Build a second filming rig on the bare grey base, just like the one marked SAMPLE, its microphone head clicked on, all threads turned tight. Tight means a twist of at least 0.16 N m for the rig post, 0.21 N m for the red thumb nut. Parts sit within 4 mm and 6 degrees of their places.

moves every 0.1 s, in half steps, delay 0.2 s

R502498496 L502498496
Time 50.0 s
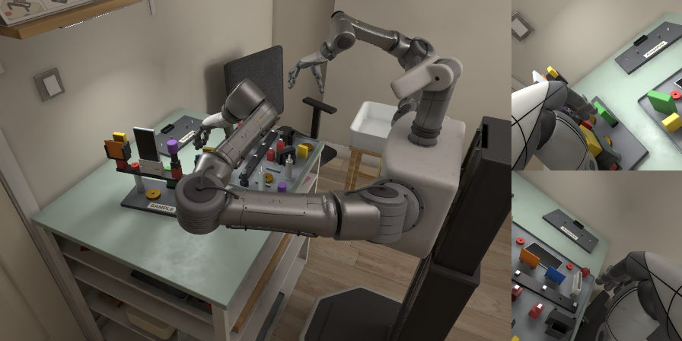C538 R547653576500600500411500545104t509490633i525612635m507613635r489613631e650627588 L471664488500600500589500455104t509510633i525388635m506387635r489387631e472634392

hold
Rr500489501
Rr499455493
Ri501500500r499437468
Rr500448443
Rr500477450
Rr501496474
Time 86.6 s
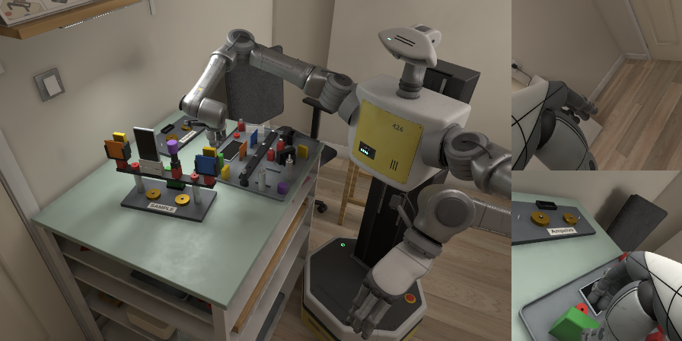C538 R462693530499600500500500600033t515526634i526575636m507575635r489544571e486617581 L558664353500600500579500562104t509510633i525388635m506387635r489387631e666631361

hold
hold
R502500501
hold
R502500501
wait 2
R501516503
R501534503
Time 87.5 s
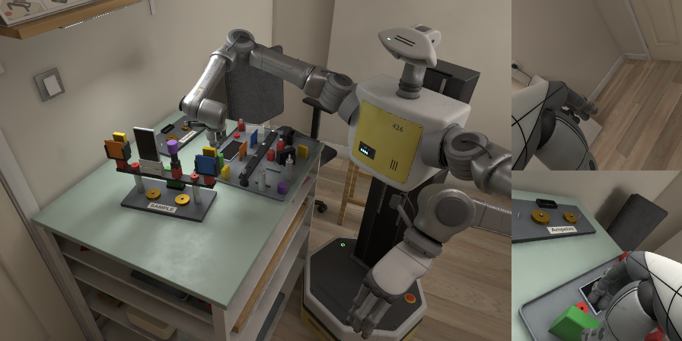C538 R462693530500600500500500600033t515526634i526575636m507575635r489544571e486617581 L558664354500600500579500562104t509510633i525388635m506387635r489387631e666631361

R501540503
R501532503
R502518501
hold
hold
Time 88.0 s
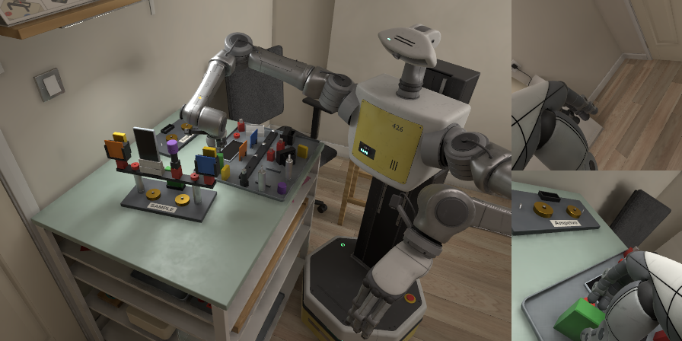C538 R462701531500600500500500600033t515526634i526575636m507575635r489544571e484621580 L558664353500600500579500562104t509510633i525388635m506387635r489387631e666631361

Rt501503500i500498500m500498500
Rt501506500i500494500m500494500
Rt502509500i500491500m500491500
Rt502510500i500492500m500490500
Rt501504500i500494500m500494500
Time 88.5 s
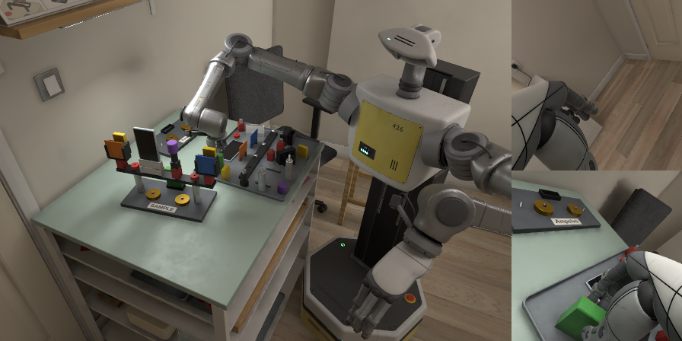C538 R462701531500600500500500600022t515532634i526569636m507569636r489544571e484621580 L558664354500600500579500562104t509510633i525388635m506387635r489387631e666631361

Rt500504499i499497499m500498499
R502500501t501515495i499493497m500493496r500500497
Rt503526490i498489495m499489494
R502496501t503528489i498487495m499487494r500500497
R502482501t503528489i498485495m499486494r500500497
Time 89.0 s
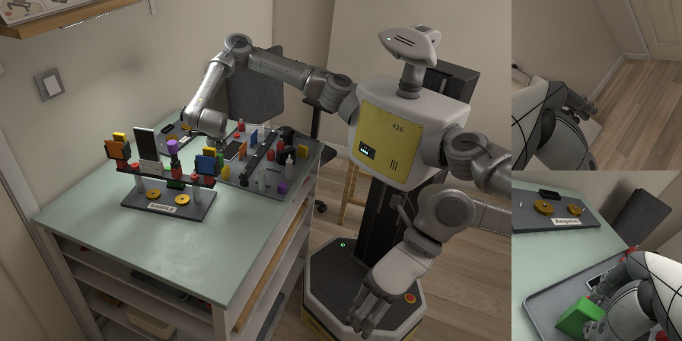C538 R462702531500600500500500600015t516535634i526566635m507566635r489544569e484621580 L558664354500600500579500562104t509510633i525388635m506387635r489387631e666631361

R502466501t503527489r500500497
R504460502t503527489r500500497
R504462502t503527489r500501497
R502476501t503527489r500501497
Rt503527489r500501497
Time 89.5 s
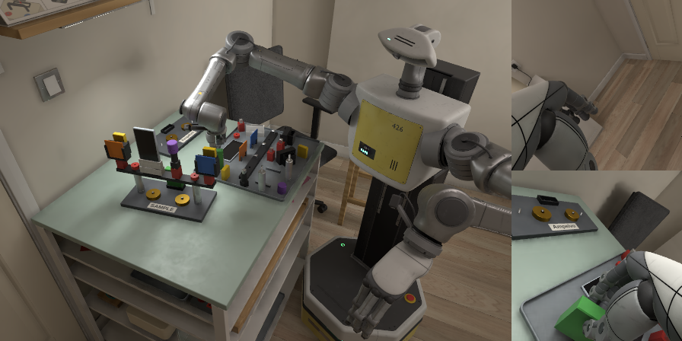C538 R462694531500600500500500600014t516535634i527566635m506566635r489544565e485618582 L558663354500600500579500562104t509510633i525388635m506387635r489387631e666631361

Rt503527489r500501497
Rt503527489
R500498504t502527489r500501499
R487496520500492500500t502527489
R472494539500484500500t502527489
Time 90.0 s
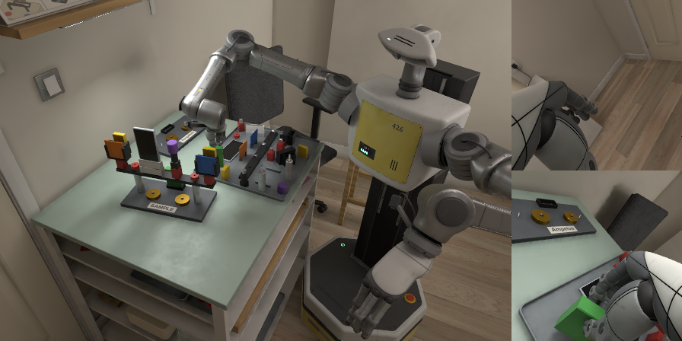C538 R462694531500600500500500600014t516535634i527566635m506566635r489546561e485618582 L558664354500600500579500562104t509510633i525388635m506387635r489387631e666631361

R453488561500476500500t502527489
R437484577502468501500t502527489
R430482587501464503500t502527489
R429482589501462503500t502527489
R429482589501462503500t502527489
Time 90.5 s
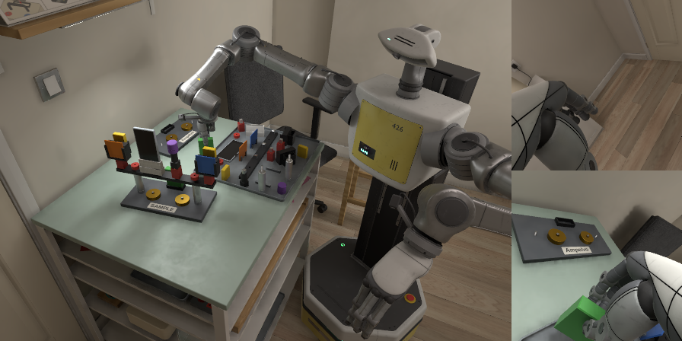C538 R448691547500600500476500597014t516535634i527566635m506566635r489546561e493617595 L558663354500600500579500562104t509510633i525388635m506387635r489387631e666631361

R429482589499462502500t502527489
R428486590499462502500t502527489
R428488590501462503500t502527489
R428492590501460503500t502527489
R428496590500460504500t502527489
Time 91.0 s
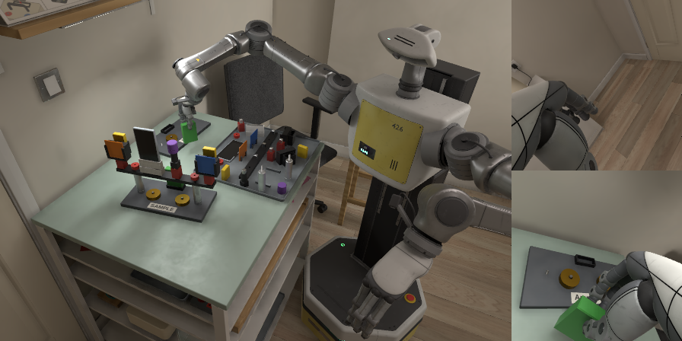C538 R429688571501600500444501583014t516535634i527566635m506566635r489546561e504616609 L558663354500600500579500562104t509510633i525388635m506387635r489387631e666631361

R429502589500462504500t502527489
R430506587498462504500t502527489
R431514585499464502500t502527489
R436518579500466504500t502527489
R450516562500474504500t502527489
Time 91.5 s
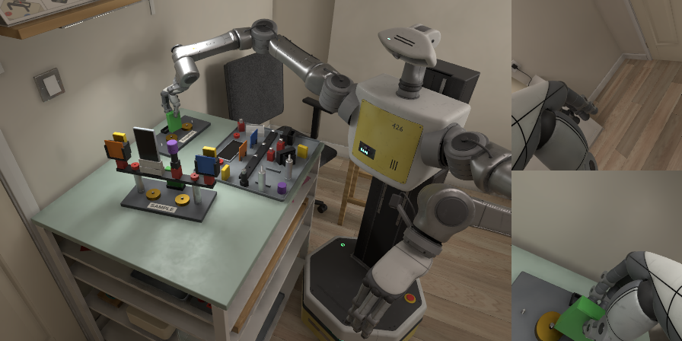C538 R410690594501600500419501559014t516535634i527566635m506566635r489546561e508618613 L558663354500600500579500562104t509510633i525388635m506387635r489387631e666631361

R467510543500482504500t502527489
R484504521t502527489
Rt502527489
Rt502527489
Rt502527489
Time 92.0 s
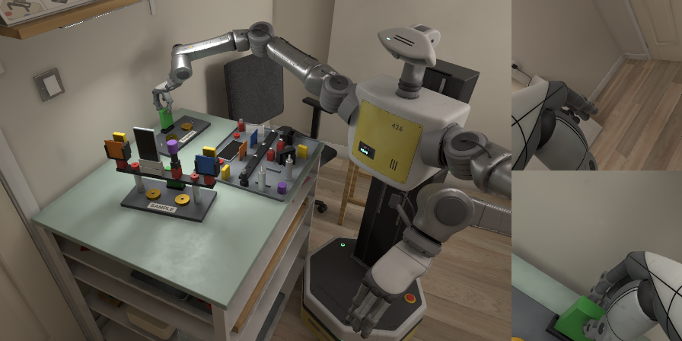C538 R401693604500600500411500547014t516535634i527566635m506566635r489546561e506620612 L558663354500600500579500562104t509510633i525388635m506387635r489387631e666631361

Rt502527489
Rt502527489
Rt502527489
R503494499t502527489
Rt502527489
Rt502527489
Rt502527489
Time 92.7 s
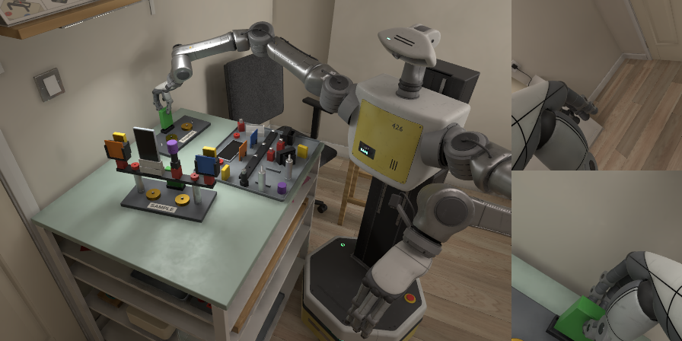C538 R401693604499600500412499547014t516535634i527566635m506566635r489546561e506620613 L558663354500600500579500562104t509510633i525388635m506387635r489387631e666631361

Rt502527489
R504500497t502527489
R505508496500498500500t502527489
R504512497t502527489i496485494
R503514499t502527489
R503510499t502527489
Rt502527490i498485495
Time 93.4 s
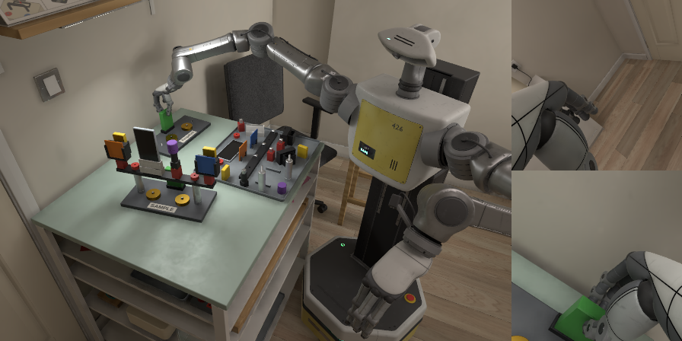C538 R401696603499600500411500546014t516535634i525566635m506566635r489546561e506620612 L558663354500600500579500562104t509510633i525388635m506387635r489387631e666631361

Rt502527490
Rt502527490
Rt502527489
Rt502527489
R503498499t501528489
R503504499t501527489
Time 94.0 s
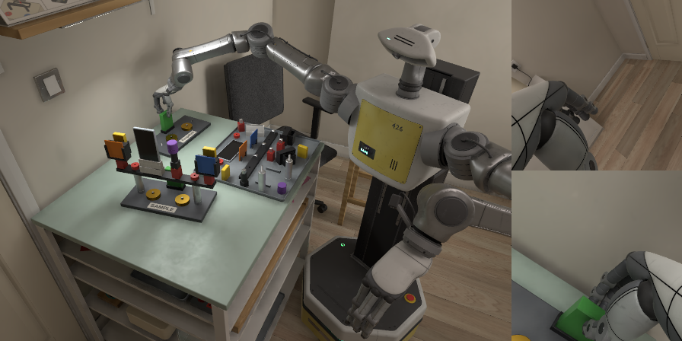C538 R401697603499600500411499546014t516535634i525566635m506565635r489546561e506620612 L558663354500600500579500562104t509510633i525388635m506387635r489387631e666631361

R503508499t501521492i499489496m500490495
R503506499t500507498i500496499m500496499
Rt500499500i500501500m500501500
hold
Ri499501500m500501500
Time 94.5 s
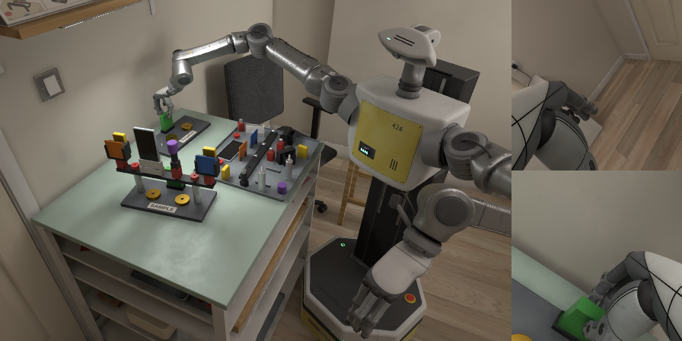C538 R401699603499600500411499546017t516533634i525566636m506566636r489546561e505621612 L558663354500600500579500562104t509510633i525388635m506387635r489387631e666631361

Rt500500499i500501500m500501500
Rt500498500i500503500m500503500
Rt499494500i500507500m500507500r500499503
Rt499493500i500508499m500508499r500499506
Rt499495500i500505500m500505500r500499506
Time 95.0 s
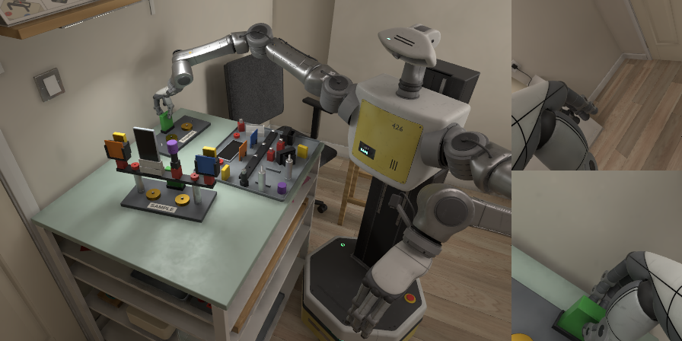C538 R401699603499600500411500546024t515531634i525571636m506571636r489546561e505621612 L558663354500600500579500562104t509510633i525388635m506387635r489387631e666631361

Rr500499506
Rr500499505
hold
Rr500499502
hold
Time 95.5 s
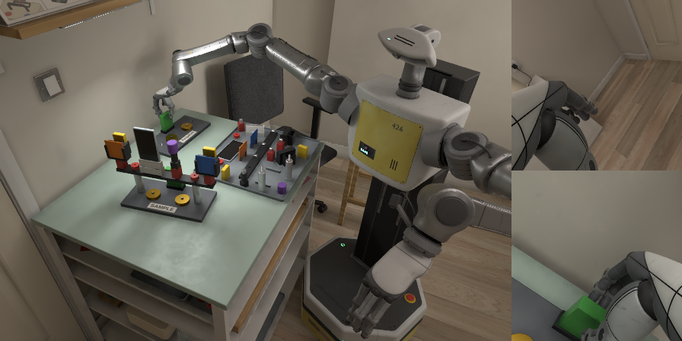C538 R401699603499600500411500546034t514526634i525576636m506576636r489544571e505621612 L558663354500600500579500562104t509510633i525388635m506387635r489387631e666631361

hold
R504476502i501499500
R504456500
R509452496
R515462485500502500500t500499500i500502500m501502500
R533470468500506500500t500498500i500503500
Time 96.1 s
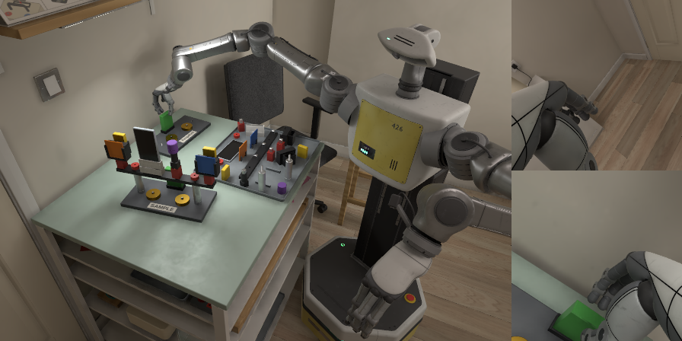C538 R402692603499600500411499546034t514526634i526575636m506576636r489543571e507619613 L558663354500600500579500562104t509510633i525388635m506387635r489387631e666631361

R554476452500508500500m500502500
R570478436500510500500t500498500
R579478427500510500500
R583480424499510497500
R583482424499510497500
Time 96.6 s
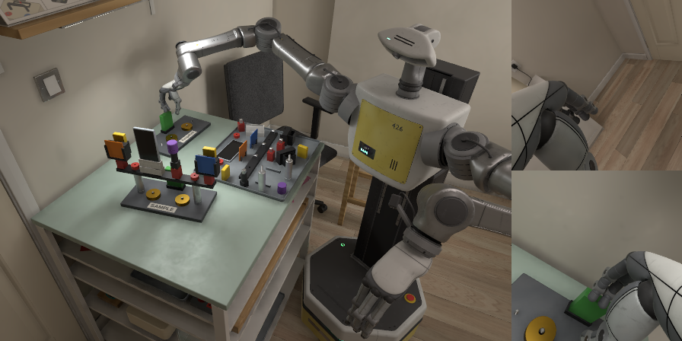C538 R416686590498600500415498552038t514523634i526578636m507578636r489543571e514616618 L558663354500600500579500562104t509510633i525388635m506387635r489387631e666631361

R583484424499512497500
R584486423499512497500
R584486423499512497500
R582486422499512497500
R583488420502510496500
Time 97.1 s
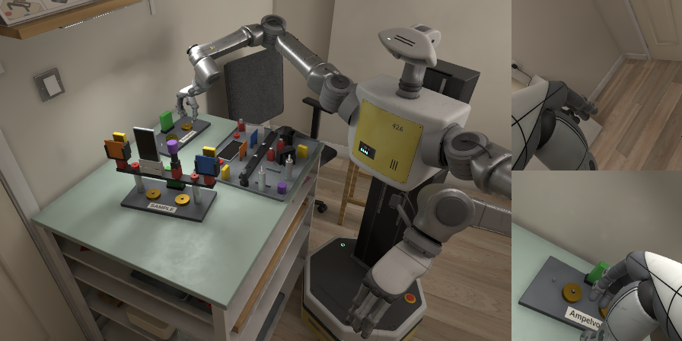C538 R437682570498600499421499561039t514523634i526578636m506578636r489543571e516615619 L558663354500600500579500562104t509510633i525388635m506387635r489387631e666631361

R584492421502510496500
R584494423499512497500
R584494423499512497500
R584494423499512497500e447496446
R584496421499510497500
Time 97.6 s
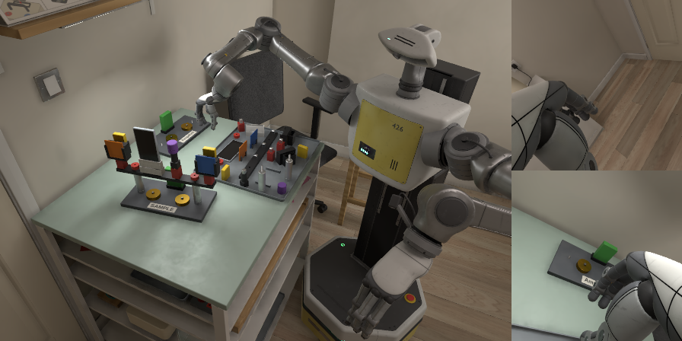C538 R458680549498600500428499569039t514523634i526578636m506578636r489543571e507615612 L558663354500600500579500562104t509510633i525388635m506387635r489387631e666631361

R584498421499510497500
R584502421500512496500
R584504423500512496500
R584506423502512496500e439488387
R584510423501512498500e450468375
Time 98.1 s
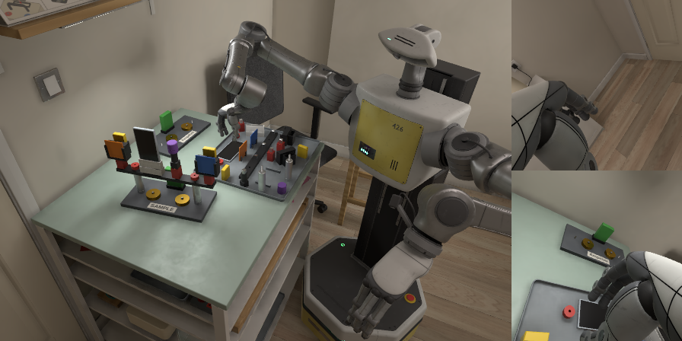C538 R480680528499600500435499576039t514523634i526578636m506578636r489543571e492615592 L558664354500600500579500562104t509510633i525388635m506387635r489387631e666631361

R584512423499510497500e466456367
R582516426499510497500e478452365
R575516434500510496500e493450366
R558514448500508496500e502458392
R540512465499506497500e507468424
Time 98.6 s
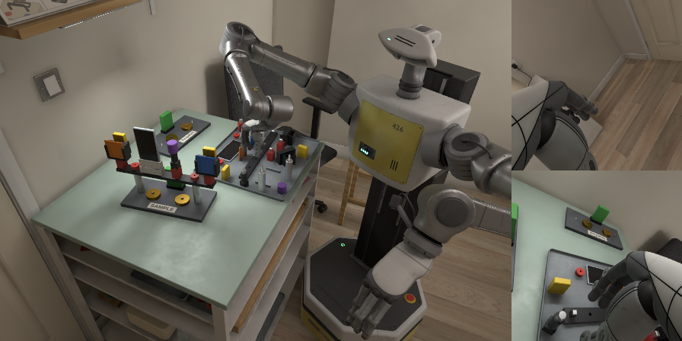C538 R500683509499600500443499582039t514523634i526578636m506578636r489543571e484604558 L558664353500600500579500562104t509510633i525388635m506387635r489387631e666631361

R520508484
R508502498
hold
R501500503
hold
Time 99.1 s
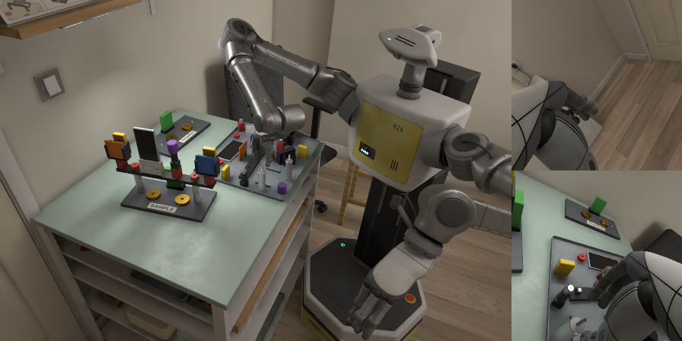C538 R506685504500600500445500584039t514523634i526578636m506578636r489543571e485599548 L558664353500600500579500562104t509510633i525388635m506387635r489387631e666631361

hold
R501500503
R500500504
hold
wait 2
R499518502
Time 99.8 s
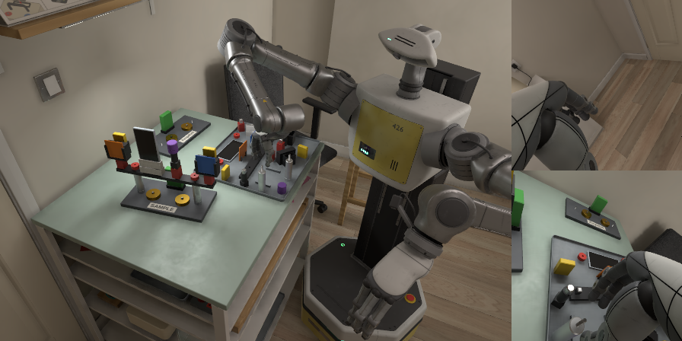C538 R505685504500600500445500584039t514523634i526578636m506578636r489543571e485600548 L558664353500600500579500562104t509510633i525388635m506387635r489387631e666631361

R499540502
R499552502
R501554503
R501548503500502500500
R501536503e493518480
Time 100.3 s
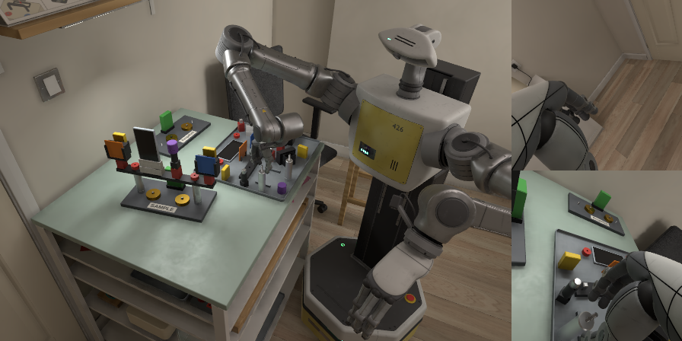C538 R505696504500600500445500584039t514523634i526578636m506578636r489543571e482606544 L558664353500600500579500562104t509510633i525388635m506387635r489387631e666631361

R501518503
hold
hold
Rt500502500i500497500m500498500
Rt501505500i500494500m500494500
Rt501508501i500491500m500491500
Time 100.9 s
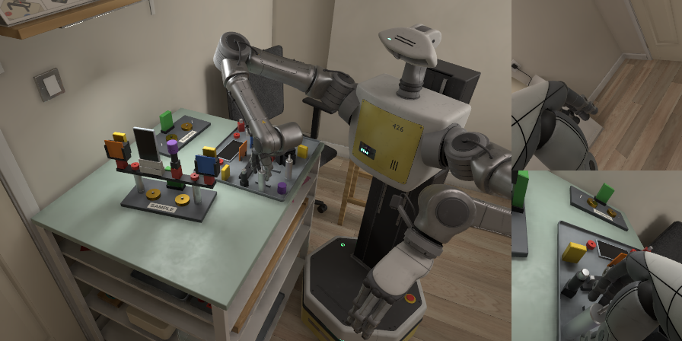C538 R505701504500600500446500584039t514523634i526578636m506578636r489543571e481608542 L558664353500600500579500562104t509510633i525388635m506387635r489387631e666631361

Rt502510501i500490500m500489500
Rt502510500i500494500m500494500
R501500503t500502499i499495499m500495499
Rt501512496i498494498m500494497r500500499
Rt502523492i498489496m500489495r500500497
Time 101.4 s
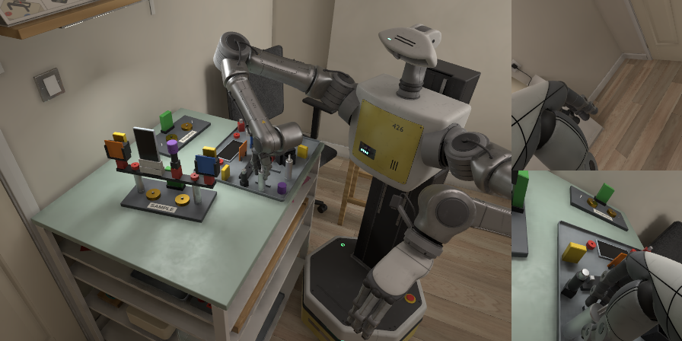C538 R505701504500600500446500584020t515531635i526567636m507568636r489543571e481608542 L558664353500600500579500562104t509510633i525388635m506387635r489387631e666631361

R501496503t504533487i498485494m499486493
R501482503t503532487r500500497
R502466501t503532487m499485493r500500497
R502460501t503531488i497485495r500500497
R501464503t503531488r500500497
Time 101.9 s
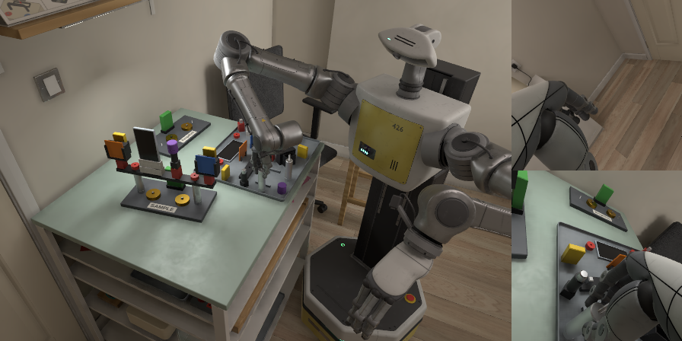C538 R505697504500600500446500584017t516534634i527566635m506566635r489543567e482606543 L558664353500600500579500562104t509510633i525388635m506387635r489387631e666631361

R501478503t503531488r500501497
Rt503531488r500501497
Rt503531488r500501497
Rt503531488r500501498
R498496504t503531488r500501498
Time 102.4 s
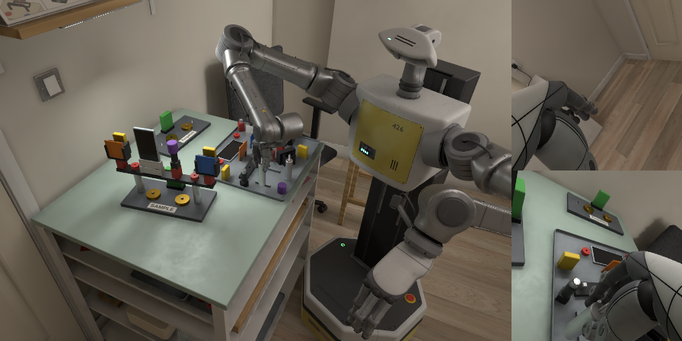C538 R505693504500600500446500584017t516534634i527566635m506566635r489544562e483603545 L558664353500600500579500562104t509510633i525388635m506387635r489387631e666631361

R492480510500496500500t503531488r500501499
R482460515500494500500t503530488r500502499
R470444522500490500500t502530488
R458436532499486502500t502530488
R443436542499482502500t502531488e529480600
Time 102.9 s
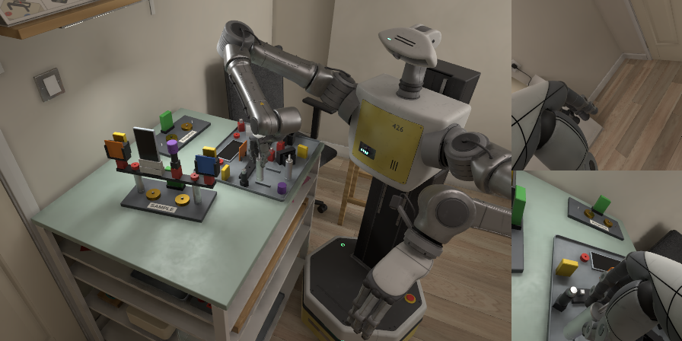C538 R501685506500600500442500582017t516534634i527566635m506566635r489547560e485600554 L558664353500600500579500562104t509510633i525388635m506387635r489387631e666631361

R429444550499480502500t502530488e533492610
R419456556502476501500t502530488e533506614
R414470560501474503500t502530488e534520608
R412482561501472503500t502530488e537528603
R409492562501472503500t502530488e538534594
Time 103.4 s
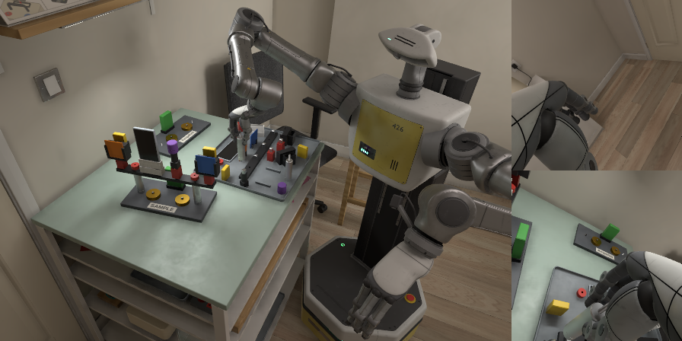C538 R482672519500600500427500568017t516534634i527566635m506566635r489547560e494600584 L558663353500600500579500562104t509510633i525388635m506387635r489387631e666631361

R409502562501472503500t502530488e538536585
R409510562500472504500t502530488
R409516562500472504500t502530488
R412518561498474504500t502530488
R412522561498474504500t502530488
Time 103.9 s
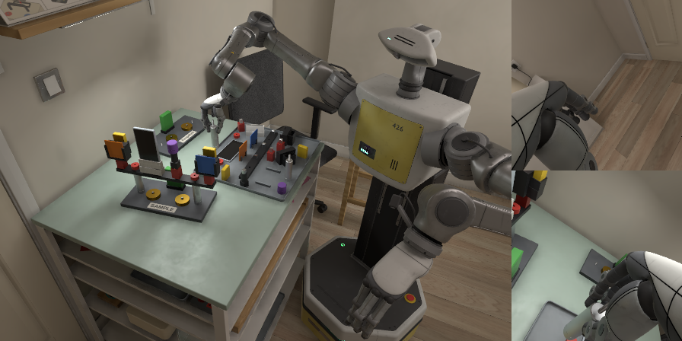C538 R458674535500600500412500547017t516534634i527566635m506566635r489547560e505609606 L558663354500600500579500562104t509510633i525388635m506387635r489387631e666631361

R412526561500472504500t502530488i496484494
R410528560501472503500t502530488
R411528558499472502500t501530488
R414530558498474504500t501530488
R414532558498474504500t501530488i498484494
